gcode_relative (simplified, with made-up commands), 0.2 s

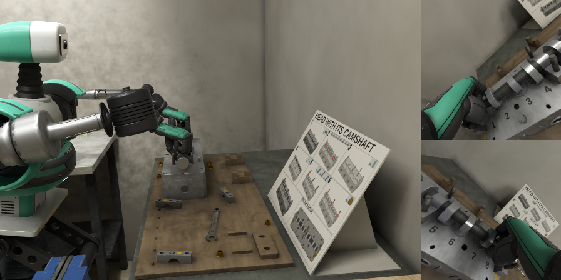R 436 135 965, 14 -9 -99, 99 2 14, 0, tips 16 38 122, 17 54 123, 7 45 63, -10 43 56, -22 41 51. L 433 423 963, 13 9 -99, -99 0 -13, 0, tips 17 -38 122, 17 -56 124, 6 -45 62, -10 -43 56, -22 -41 51. Base. Camera 466 -1036 1341, 5 97 -26, 100 -6 -5

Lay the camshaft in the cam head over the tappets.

T1 G91 G1 X0.1 Y0.3 Z1.0
T1 M100 (thumb) -0.5 -7.5 2.5
T1 M100 (index) -1.1 8.1 2.7
T2 G91 G1 X0.0 Y-0.1 Z1.1
T2 M100 (thumb) 0.1 8.0 2.6
T2 M100 (index) -1.4 -8.1 2.5
